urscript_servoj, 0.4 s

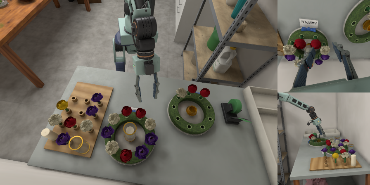R joints 31 25 35 98 -18 37 4, 631 -26 188, 42 4 -91, -10 100 0, 61. Torso joints 341. Base. Camera 930 -136 716, -52 12 -85, 16 99 4
servoj([0.5475, 0.4384, 0.6041, 1.7165, -0.3088, 0.6398, 0.0709])
rq_move(142)
set_torso([0.341])
set_base([0.000, 0.000, 0.0000])

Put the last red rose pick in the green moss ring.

servoj([0.6513, 0.4904, 0.5451, 1.6508, -0.2930, 0.6429, 0.0335])
